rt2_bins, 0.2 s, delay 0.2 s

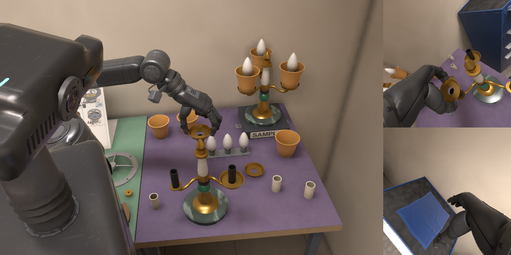R 338 -518 510, 0 0 -100, 100 0 0, 96, tips 15 -12 123, 21 106 124, 4 106 125, -13 107 122, -28 104 102. L 328 353 239, 0 0 -100, -87 50 0, 60, tips 15 -8 124, 23 -83 125, 6 -83 125, -10 -43 56, -22 -42 50. Base. Camera 91 -308 811, 24 74 -62, 93 -37 -8

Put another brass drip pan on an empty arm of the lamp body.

0 128 128 128 128 128 128 0 128 128 128 128 128 128 128 128 128 128 128 128 128 128 128 128 129 124 128 128 128 135 128 128 128 128 128 128 128 128 128 128 128 128 128 128 128 128 128 128
